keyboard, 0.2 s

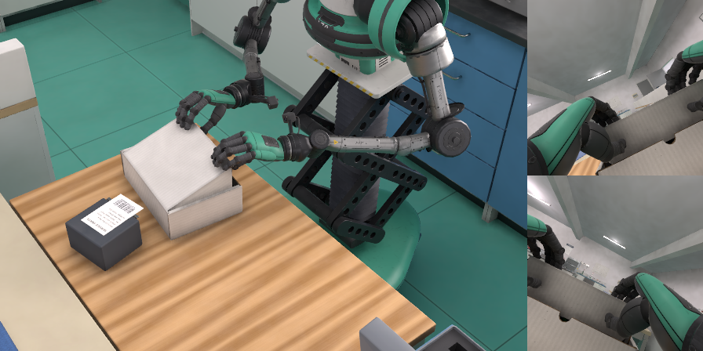R -173 1024 1432, -56 54 -63, -48 -83 -28, 29, tips 15 28 123, 21 70 125, 4 72 125, -12 74 122, -27 71 109. L -96 1024 1304, -83 53 -18, 47 84 28, 31, tips 16 -26 124, 21 -71 125, 4 -72 125, -13 -79 121, -28 -71 109. Base. Camera 1144, 0 63 77, 100 0 0

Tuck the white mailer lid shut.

R> d3 f3 w2 i2 l4 x1 thumb 1 -4 1 index 0 4 1 middle 0 2 1 little 0 1 0 L> d3 f3 w2 i3 l4 x1 thumb 1 3 1 index 0 -2 0 middle 0 -1 0
